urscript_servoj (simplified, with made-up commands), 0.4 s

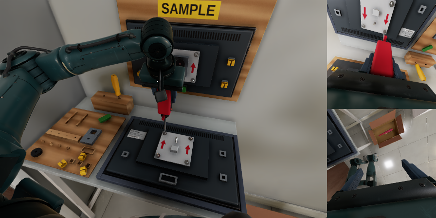R joints 106 78 -73 126 -67 114 -127, 304 -325 317, 0 0 -100, 0 -100 0, 110. L joints 85 47 -73 116 73 -99 75, 467 188 236, 34 6 -94, -17 99 0, 42. Torso joints 395. Base. Head 24 41. Camera 105 34 531, 69 31 -66, 41 -91 0
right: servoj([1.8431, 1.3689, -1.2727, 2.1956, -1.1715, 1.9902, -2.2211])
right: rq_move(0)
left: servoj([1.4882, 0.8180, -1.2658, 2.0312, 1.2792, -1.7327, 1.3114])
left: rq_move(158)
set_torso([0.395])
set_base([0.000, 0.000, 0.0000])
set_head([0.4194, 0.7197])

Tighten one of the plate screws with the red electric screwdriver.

right: servoj([1.8428, 1.3643, -1.2734, 2.1912, -1.1722, 1.9915, -2.2206])
left: servoj([1.4734, 0.8184, -1.2760, 2.0259, 1.2679, -1.7202, 1.3064])
left: rq_move(182)
